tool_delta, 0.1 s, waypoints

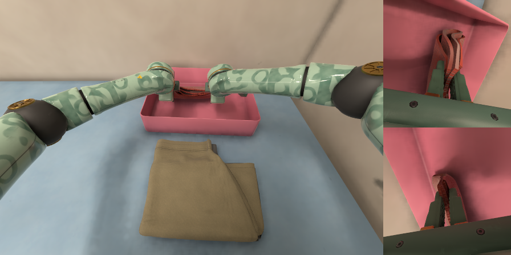R 99 410 539, 6 71 70, -3 71 -71, 9. L -86 409 550, 2 71 70, 3 -70 71, 11. Base. Head 0 50. Camera 486, 0 77 64, 100 0 0

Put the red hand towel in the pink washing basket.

R500509499500500500496 L500491500502501501496 B500500500 E500499
